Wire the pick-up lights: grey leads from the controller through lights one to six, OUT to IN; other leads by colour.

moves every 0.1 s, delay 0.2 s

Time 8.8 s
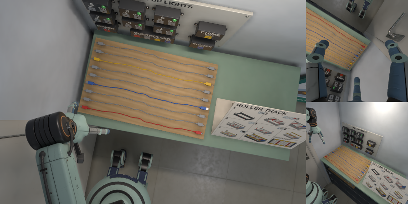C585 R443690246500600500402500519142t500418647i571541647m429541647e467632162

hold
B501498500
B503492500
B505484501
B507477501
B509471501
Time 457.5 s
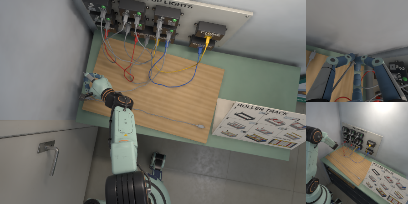C585 R433740298434550556546468583004t500486646i501501640m488508646e485643204

R503485516499518505500
R503492517500517505500
R503499522500517504500i498499498m514480486
R505503528500517504500
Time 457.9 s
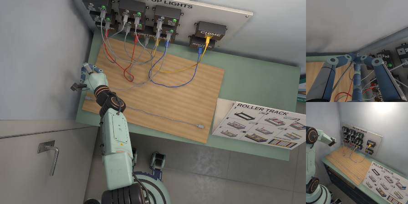C585 R435728306450547573571474566004t500486646i501501640m488508646e484640198

R505506532500517505500
R506507535500518505500
R506507537501518504500
R506507537501517504500t499517491i499499500
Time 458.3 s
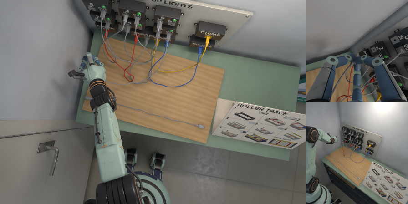C585 R437728317465545582585478548004t500486646i501501640m488508646e480643204

R506508537501517504500
R506507536502518504500
R505506532502516504500
R505506527502513503500
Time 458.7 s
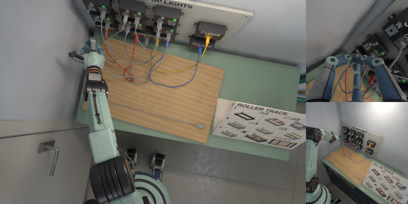C585 R440732335487543589596485522004t500486646i501501640m488508646e474651215

R504504521502511502500
R503503515501508502500
R502501508501504501500
R501501503
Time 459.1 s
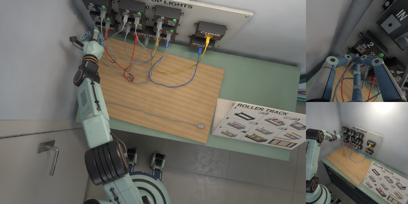C585 R442734347504541591599489501004t500486646i501501640m488507646e469660223

hold
hold
R500499500500501500500
Rt499517491i500499500m514480487
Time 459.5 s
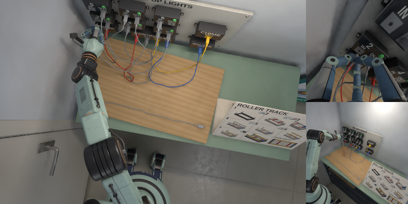C585 R443735349506540591599490498004t500486646i501501640m488507646e468662225

R500499501499499500500t499517491
R501499502498497500500t499517490
R502499503498495500500t499517490
R502499503498495501500t499517490
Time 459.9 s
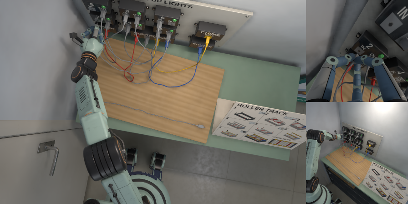C585 R443735349506541591599490498004t500486646i502501640m488507646e468662225

R501499503498496501500t500517491i492496494m520488487
R501499504
R501499504499499500500
R501500503
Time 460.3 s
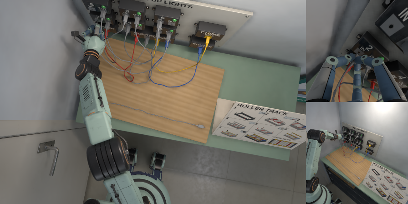C585 R443734350500543590599491504004t500486646i502501640m488508646e470661225

R501500503
R500500503t500514493i495496496m516488489
Rt500511495i498498499m513489492
Rt500513493i496497497m515488490
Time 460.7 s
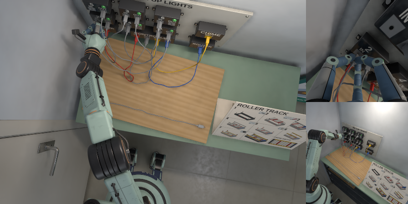C585 R444734352500544590599491505003t500487646i501502640m489509646e471662225

Rt500515492i494496496m517487489
Rt500517491i492495494m519486487
R500501502501500500500
R500503503505502499500
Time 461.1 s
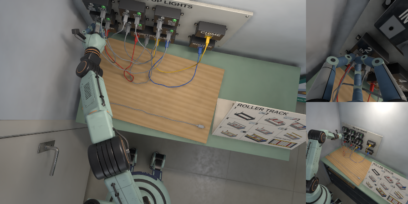C585 R444734352500544590599491505004t500487646i502502640m489509646e471662225

R500504504509504498500
R500503505507503498500
R501502507
R501502507
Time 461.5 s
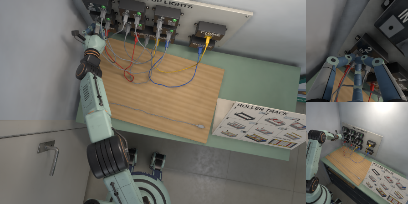C585 R444734352502538592599489502003t500487646i501502640m489510646e469663226

R502502508
R502502509
hold
R502502508
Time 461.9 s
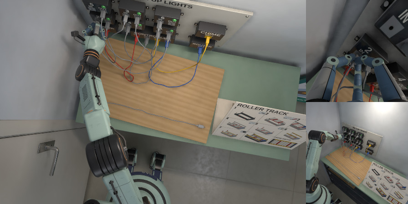C585 R443734353503536593599488501003t500487646i501502639m489510646e469664227

hold
hold
hold
hold
hold
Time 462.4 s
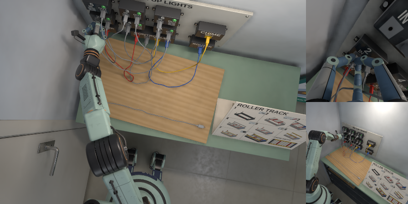C585 R444734353503536593599488501002t500487646i500501638m489510645e469664227

R501501504
R500500501
R500500501
R501500501
hold
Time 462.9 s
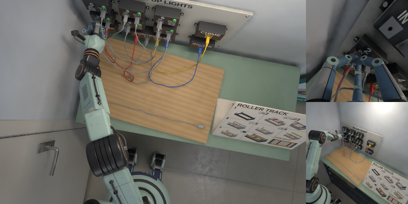C585 R444734353504536593599488501002t500487646i500501638m489510646e469664227

hold
Ri494496496
Rt500510494i500499500m513489491
Rt500500499i510505505m502495498
Rt500493501i517509508m493500501
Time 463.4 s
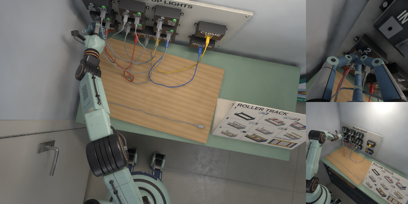C585 R444734353504536593599488501003t500487646i500501639m490510646e469664227

Rt500492501i518510508m492501501
Rt500493501i512506504m491501501
Rm495501501
Rt500499500i501501500m498500500
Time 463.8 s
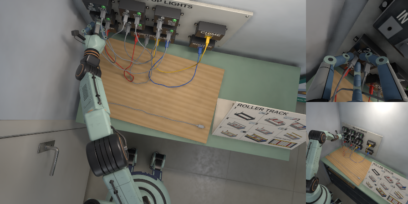C585 R444734353504536593599488501018t500482646i513508645m485510646e469664227

Rt500501500m501500500
hold
hold
R499500497499499500500
R499501495498499499500
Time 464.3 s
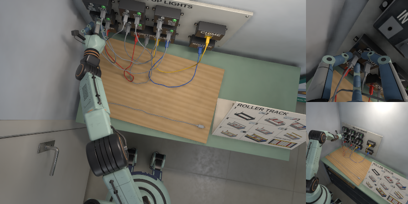C585 R444734353504536593599488501026t500479647i518511647m481511647e469664227

R499502492497498499500
R498503491496497499500
R499503492496498499500
R499502494497499499500
